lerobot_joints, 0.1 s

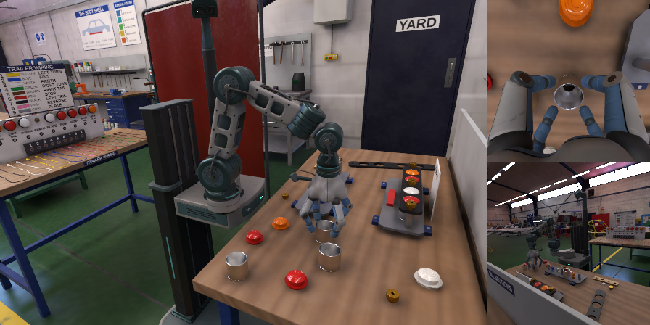R joints 55 -64 8 119 0 54 -36, 473 -83 54, 0 0 -100, 71 71 0, 68, tips 0 -44 157, 43 0 157, 0 43 157, -44 0 157. Torso joints 540. Base. Camera 642 -802 524, -48 80 -35, 87 49 -7
{"j1.pos": 54.9, "j2.pos": -64.3, "j3.pos": 7.7, "j4.pos": 118.7, "j5.pos": 0.0, "j6.pos": 53.8, "j7.pos": -35.6, "grip.pos": 42, "thumb_x.pos": 0.0, "thumb_y.pos": -43.6, "thumb_z.pos": 156.9, "index_x.pos": 43.4, "index_y.pos": 0.0, "index_z.pos": 157.4, "middle_x.pos": 0.0, "middle_y.pos": 43.5, "middle_z.pos": 157.0, "ring_x.pos": -43.7, "ring_y.pos": 0.0, "ring_z.pos": 157.1, "t1.pos": 539.6, "forward.pos": 0.0, "left.pos": 0.0, "turn_left.pos": 0.0}

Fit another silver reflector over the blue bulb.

{"j1.pos": 54.9, "j2.pos": -64.3, "j3.pos": 8.4, "j4.pos": 119.2, "j5.pos": 0.0, "j6.pos": 52.5, "j7.pos": -35.6, "grip.pos": 39, "thumb_x.pos": 0.0, "thumb_y.pos": -38.6, "thumb_z.pos": 156.9, "index_x.pos": 37.4, "index_y.pos": 0.0, "index_z.pos": 157.4, "middle_x.pos": 0.0, "middle_y.pos": 38.5, "middle_z.pos": 157.0, "ring_x.pos": -38.7, "ring_y.pos": 0.0, "ring_z.pos": 157.1, "t1.pos": 539.7, "forward.pos": 0.0, "left.pos": 0.0, "turn_left.pos": 0.0}
